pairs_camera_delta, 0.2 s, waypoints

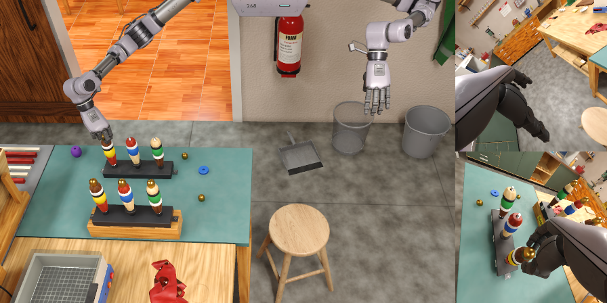R -488 -63 1812, -7 60 80, 69 60 -39, 34, tips 15 22 124, 23 71 126, 5 71 126, -11 40 66, -27 37 59. L 475 -175 1560, 5 68 73, 8 -73 67, 96, tips 15 12 123, 26 -105 124, 5 -106 125, -16 -106 122, -40 -102 103. Base. Camera 1482, -5 -68 -73

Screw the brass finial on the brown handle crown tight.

R: position x=+2 y=+0 z=+0 rotation rx=-0.3 ry=-12.7 rz=-13.7 thumb thumb_x=-1 thumb_y=+0 thumb_z=+0 index index_x=+0 index_y=+0 index_z=+0 middle middle_x=+0 middle_y=+1 middle_z=+0 ring ring_x=+0 ring_y=+0 ring_z=+0 little little_x=+0 little_y=+0 little_z=+0 | L: position x=+0 y=+0 z=+0 | base forward=+0 left=+0 turn_left=+0.0
